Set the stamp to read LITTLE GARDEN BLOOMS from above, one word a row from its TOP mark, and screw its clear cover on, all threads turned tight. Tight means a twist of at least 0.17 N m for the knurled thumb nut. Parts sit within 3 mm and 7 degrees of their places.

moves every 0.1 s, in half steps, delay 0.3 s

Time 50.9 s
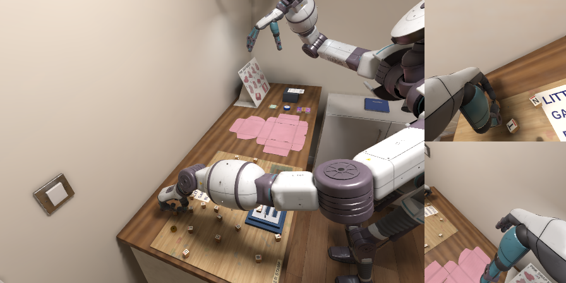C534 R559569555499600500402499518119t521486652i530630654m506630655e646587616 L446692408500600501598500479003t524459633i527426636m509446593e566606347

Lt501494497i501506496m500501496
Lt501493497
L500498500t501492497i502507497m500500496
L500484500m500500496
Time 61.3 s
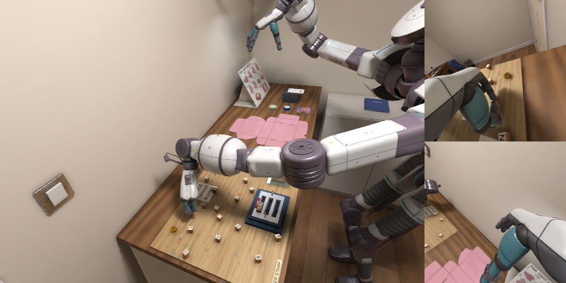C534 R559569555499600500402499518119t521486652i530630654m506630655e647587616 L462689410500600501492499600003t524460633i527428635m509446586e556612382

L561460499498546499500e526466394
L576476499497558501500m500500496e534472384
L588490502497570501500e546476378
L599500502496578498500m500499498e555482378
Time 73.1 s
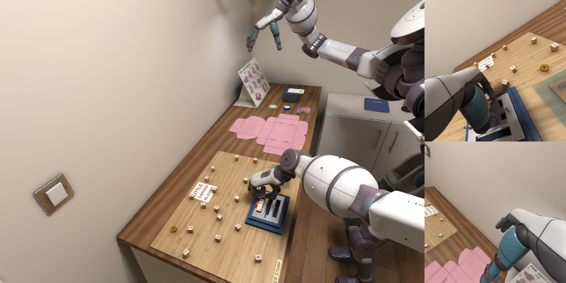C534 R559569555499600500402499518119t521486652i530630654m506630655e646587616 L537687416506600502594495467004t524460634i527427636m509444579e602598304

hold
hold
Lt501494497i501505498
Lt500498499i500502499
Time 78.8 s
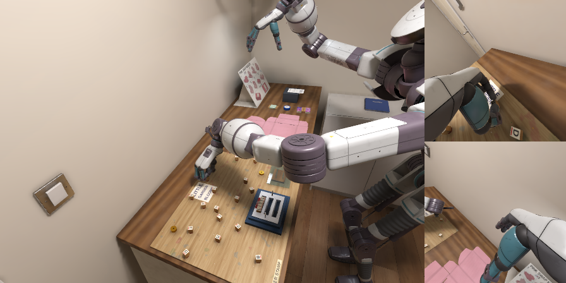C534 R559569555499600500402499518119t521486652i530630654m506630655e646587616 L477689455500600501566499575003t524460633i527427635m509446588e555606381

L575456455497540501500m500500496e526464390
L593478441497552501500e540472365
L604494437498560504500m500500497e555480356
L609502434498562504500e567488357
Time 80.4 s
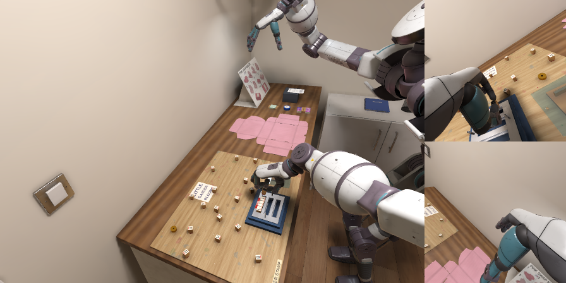C534 R559569555499600500402499518119t521486652i530630654m506630655e647587616 L539680420491600503593509465003t524460633i527427636m509445579e603596304

L502506501502500494500
L499512502503498493500
L498516499502498494500
L499516497
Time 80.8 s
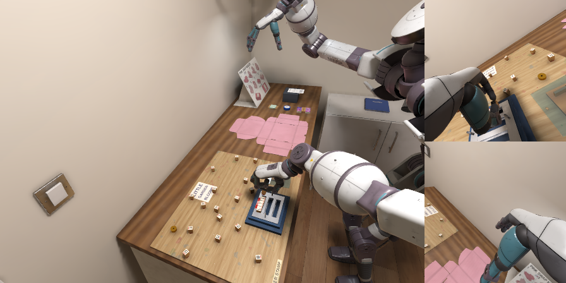C534 R559569554499600500402499518119t521486652i530630654m506630655e646587616 L539681420493600504594508466003t524460633i527427636m509445579e603596304

L500514496
L499512497
L499510497
L498508499
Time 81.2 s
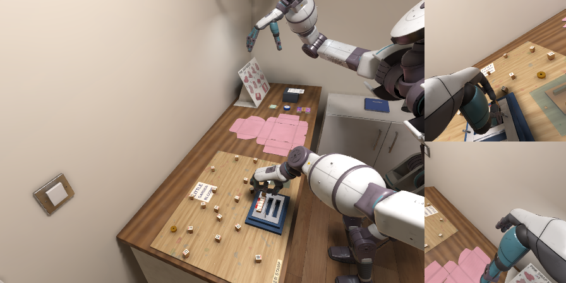C534 R559569555499600500402499518119t521486652i530630654m506630655e646587616 L539684420496600505594506467003t524460633i527427636m509445579e602597304

L500506500
L500506500
L503504499497500497500
L503502499497500492500
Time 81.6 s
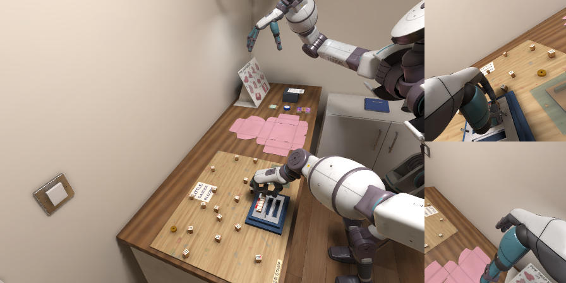C534 R559569555499600500402499518119t521486652i530630654m506630655e646587616 L539686419496600505594506467003t524460633i527427636m509445579e602598304

L497500501497500486500
L496502500496502483500
L496502500498500488500
L498504499500500494500
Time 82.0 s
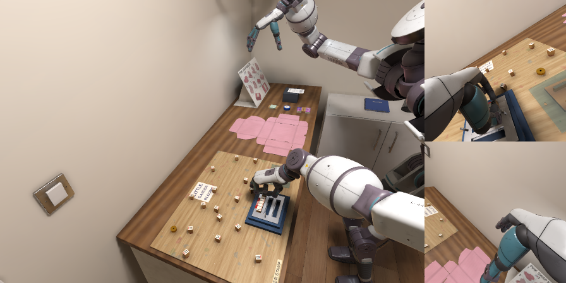C534 R559569555499600500402499518119t521486652i530630654m506630655e646587616 L539686419502600504594500466003t524460633i527427636m509445579e601597305

L500506500502500496500e497494503
L497506501501500498500
hold
hold
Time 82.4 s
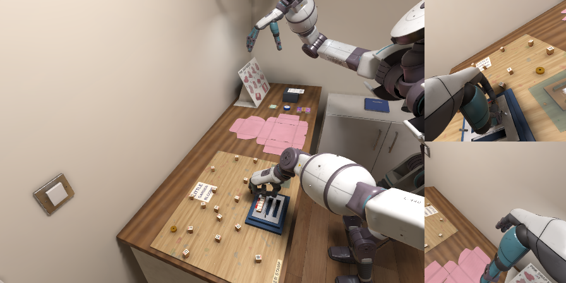C534 R559569555499600500402499518119t521486652i530630654m506630655e647587616 L539687419508600503594494466003t524460633i527427636m509445579e599596306

hold
hold
Lt501494498i501505498m500499499
Lt500498499i500502499m500500499
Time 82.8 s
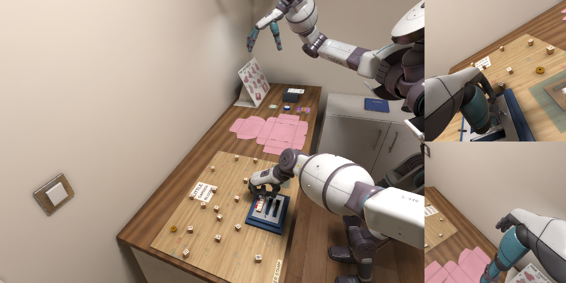C534 R559569555499600500402499518119t521486652i530630654m506630655e647587616 L538688420508600503594493466003t524460633i527427636m509445579e599595307

Lt500501500i500499500m500501500
Lm500501501
Lt500502500i500498500
Lt500503500i499495500m500500504
Lt500506500i499493500m500500507
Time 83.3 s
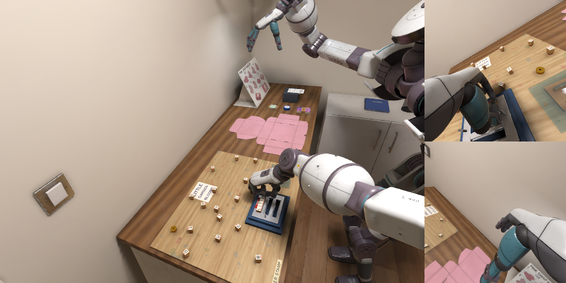C534 R559569555499600500402499518119t521486652i530630654m506630655e647587616 L538688420508600503594493466004t524460633i527427636m509445579e599595307

Lt500506500i499492500m500500507
Lt500504500m500500508
Lt500501500m500500507
hold
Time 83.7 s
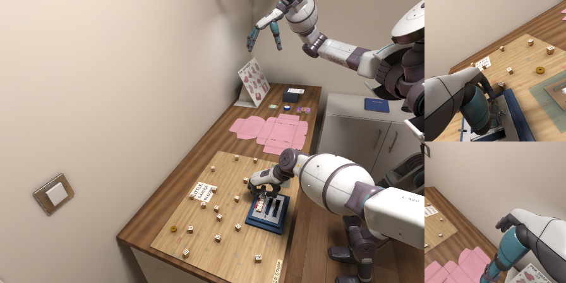C534 R559569555499600500402499518119t521486652i530630654m506630655e647587616 L538688419508600503594493466011t524464633i526421636m509446584e599595307

hold
L500496500
L500482500
L493470495500498500500
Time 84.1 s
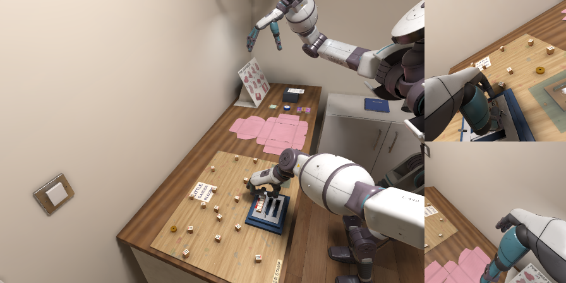C534 R559569555499600500402499518119t521486652i530630654m506630655e647587616 L538688419508600503594493466015t524467633i526417636m509446592e599595307

L464468472500482500500
L429476447499466502500
L408488434499456502500e493490506
L401496429497454503500
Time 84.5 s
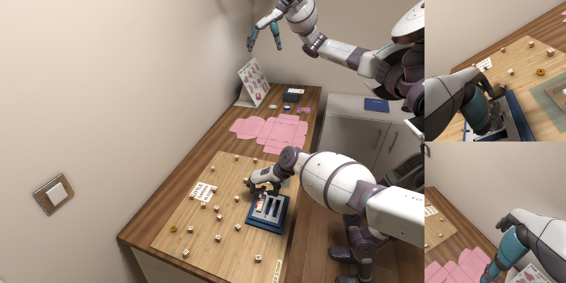C534 R559569555499600500402499518119t521486652i530630654m506630655e647587616 L537683418508600504595493468015t524466633i526417636m509446592e600594306

L401498429497454503500
L401498429497452503500
L401498429496452505500e470498525
L401500429496454505500e466494529
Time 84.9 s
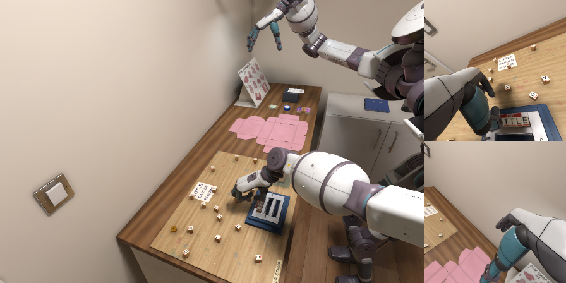C534 R559569555499600500402499518119t521486652i530630654m506630655e646587616 L517681404506600505600494500015t524466633i526417636m509446592e598593307

L401500429497454503500e462498534
L401500431497452503500e457500541
L401502429495452502500e452504547
L401504431495454502500e450504553
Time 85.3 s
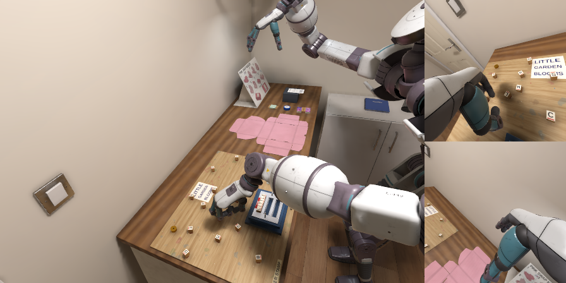C534 R559569555499600500402499518119t521486652i530630654m506630655e646587616 L496681388503600505594495535015t524466633i526417636m509446592e592593313

L406516433495456502500
L414524441494458504500
L441530460495472502500
L471532482497486503500
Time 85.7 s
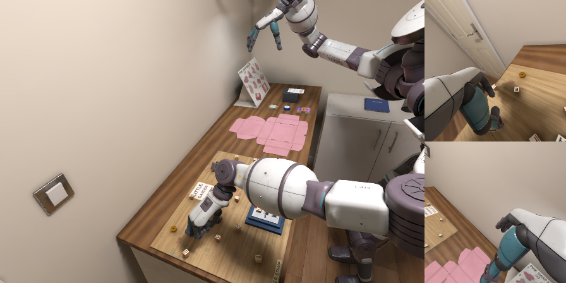C534 R559569555499600500402499518119t521486652i530630654m506630655e647587616 L475682372502600504576496565015t524466633i526417636m509446592e581594323

L490520492
L499508497
hold
hold
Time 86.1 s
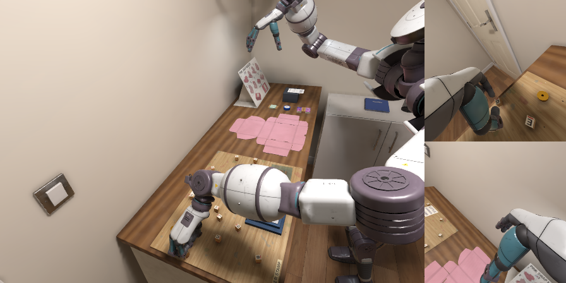C534 R559569555499600500402499518119t521486652i530630654m506630655e646587616 L464688365501600502563498578015t524466633i526417636m509446592e576598330

hold
hold
L490510494t500499500i500501500
L480520490t500498499i500503499
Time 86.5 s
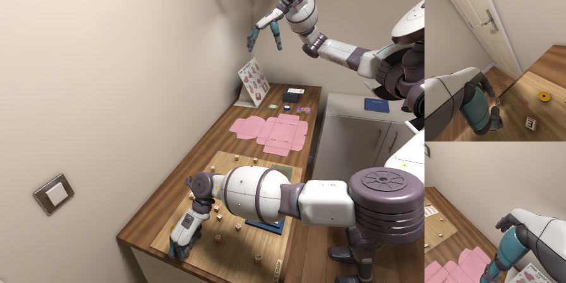C534 R559569555499600500402499518119t521486652i530630654m506630655e647587616 L464689364500600501563499578015t524466633i526417636m509446592e576598330

L486522492t500499500i500502500e490504513
L494516498i500501499
L500508500500500500500t501497499i501503499m500500498
Lt500498500i500501500m500500501
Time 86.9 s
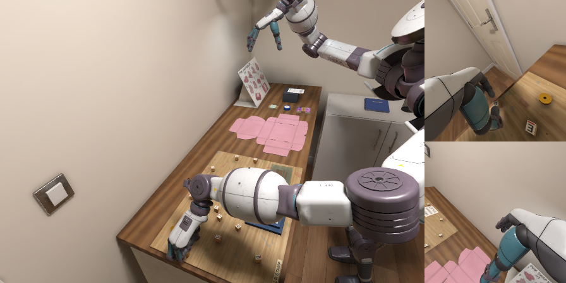C534 R559569555499600500402499518119t521486652i530630654m506630655e647587616 L461691363500600501563499578013t524465633i526419635m509446592e574599332

Li500502500m499500500
Lt500501501i500499501m500500501
Lt500500501i500501500
Lt500497500i500505500
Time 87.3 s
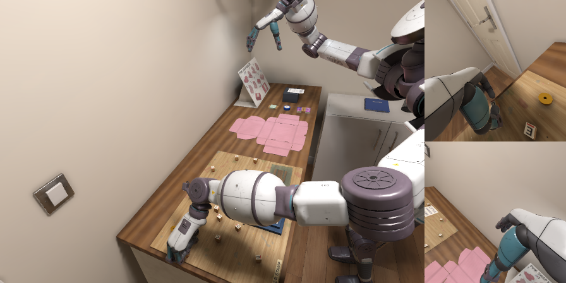C534 R559569555499600500402499518119t521486652i530630654m506630655e646587616 L461693363500600501563499578010t524463633i526421635m509446592e574600333

Lt500495500
Li501505500
Lt500497500i501505500
Lt500498500i501505500
Lt500500499i500501499
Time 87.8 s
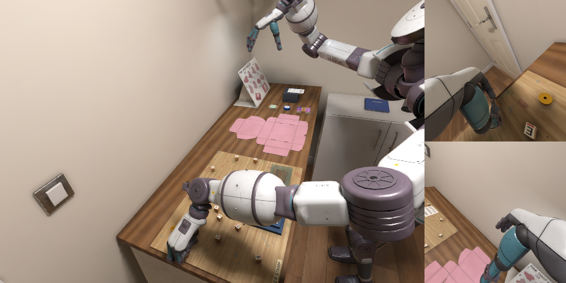C534 R559569555499600500402499518119t521486652i530630654m506630655e646587616 L461693363500600501563499578005t524461633i527425635m509446592e574600333

Lt500498498i500502498m500500497
L500500500m500501496
L500484500t501495498i501505498
L502464501500502500500t501494498m500500496
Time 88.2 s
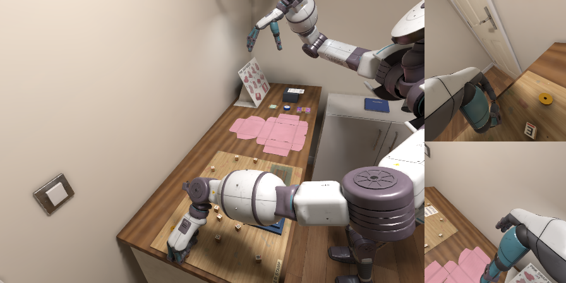C534 R559569555499600500402499518119t521486652i530630654m506630655e647587616 L461693363500600501563499578003t524460633i527427635m509446592e574600333

L509442504500514500500i501506498m500500496
L520432508501532498500t501493498m500500496
L533444514501556498500i501507497m500500496e553470435
L546464519503574497500t501492497i501508497m500500496e565478425
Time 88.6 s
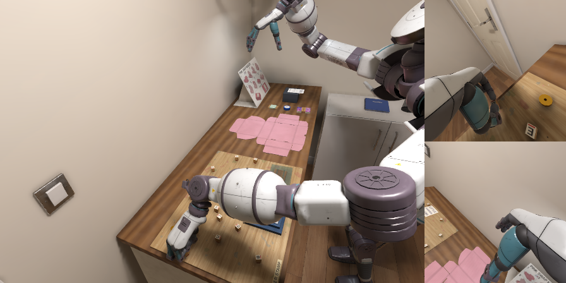C534 R559569555499600500402499518119t521486652i530630654m506630655e647587616 L462688363500600501564499576003t524460633i527427635m509446587e576597330

L552482521504582495500e566488430
L550492520504584495500m500499497e562498439
L547500522504580495500e552500452
L545500523503576497500e540494465
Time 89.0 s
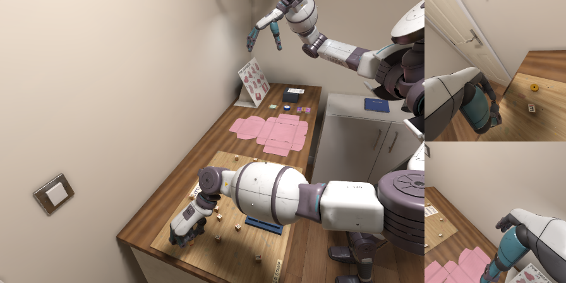C534 R559569555499600500402499518119t521486652i530630654m506630655e646587616 L470677367502600501591498541003t524460634i527427636m509446582e588592316

L544500520503572497500m500499498e530492475
L544502520504570495500
L541500521502570494500
L542504519502570494500
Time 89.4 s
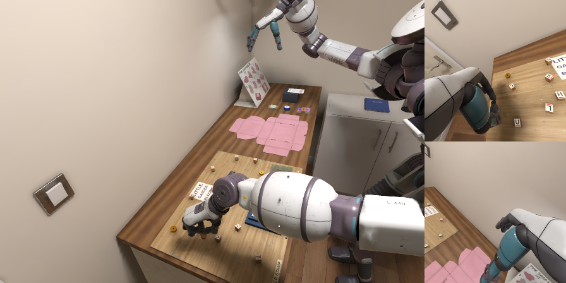C534 R559569555499600500402499518119t521486652i530630654m506630655e647587616 L480676372504600500599496483003t524460634i527427636m509445580e597591308

L541502521502570494500e500506500
L545502523500574494500e493504506
L548500524500578496500e481510514
L550500527500582496500e477514519
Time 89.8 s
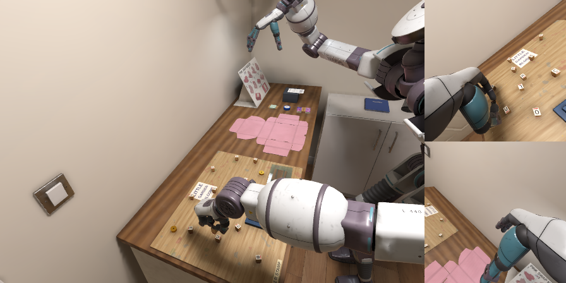C534 R559569555499600500402499518119t521486652i530630654m506630655e647587616 L489676376506600497577494437004t524460634i527427636m509444578e599593306

L550502525500582496500e470512525
L552504526498584495500e470510526
L552502526496584494500e463506532
L554502526496584494500e462504534
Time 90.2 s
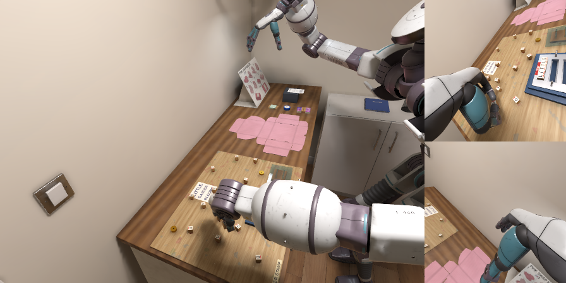C534 R559569555499600500402499518119t521486652i530630654m506630655e647587616 L499676381504600493529492405004t524460634i527427636m509444578e596595309

L552498526497584497500e461500536
L553500524495586496500e469500533
L555500525494586498500e467498534
L554502526494584498500e469496533
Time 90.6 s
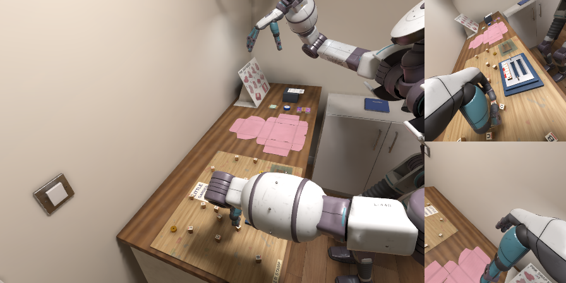C534 R559569555499600500402499518119t521486652i530630654m506630655e646587616 L511676386500599489467490406004t524460634i527427636m509444578e589596315

L553502524494584498500e473496530
L551500523496584498500e476492527
L554506522496584500500e480494522
L553506524496584500500e483494519
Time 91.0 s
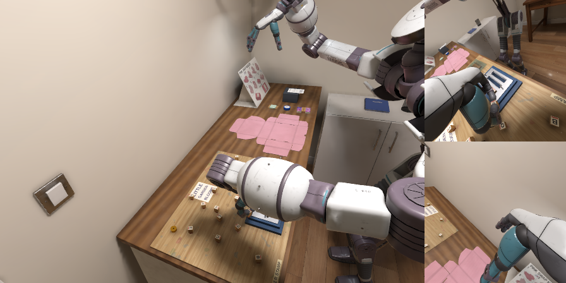C534 R559569555499600500402499518119t521486652i530630654m506630655e647587616 L522676392492599489418487444004t524460634i527427636m509444578e584595320

L554510522496584500500e487496516
L543516517497568501500e491500511
L530522512498544499500e491504511
L515520506498524499500
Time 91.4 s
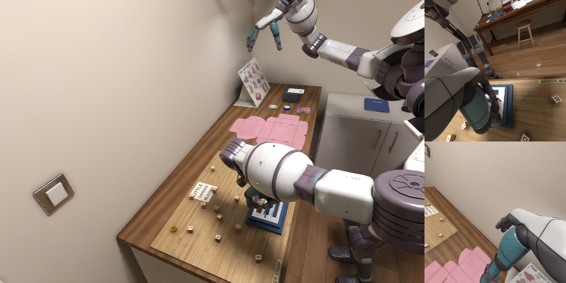C534 R559569555499600500402499518119t521486652i530630654m506630655e646587616 L533677397485599495401485504004t524460634i527427636m509444578e581594324

L505508504
hold
hold
L500504500493500501500
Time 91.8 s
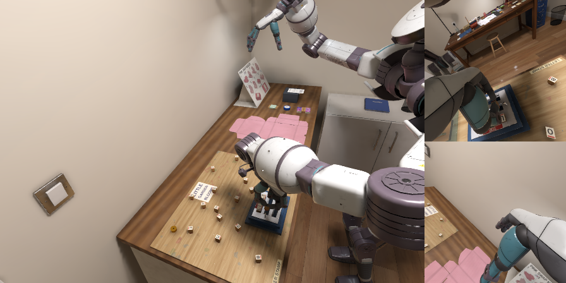C534 R559569555499600500402499518119t521486652i530630654m506630655e647587616 L539681399483598499407484534004t524460634i527427636m509444578e580594325

L499512502488500502500
L499518502491500501500
L497520501
L500518500
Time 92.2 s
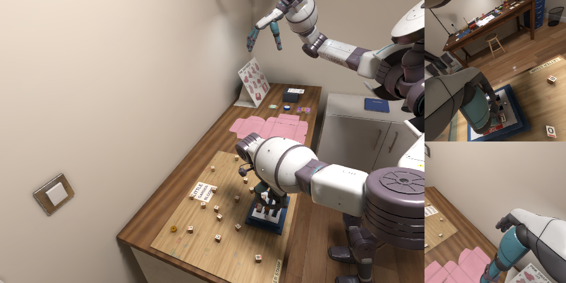C534 R559569555499600500402499518119t521486652i530630654m506630655e647587616 L539681399482598496407485534004t524460634i527427636m509444578e578595327

L500514500
L503510499
L502506501
L500502500499500497500
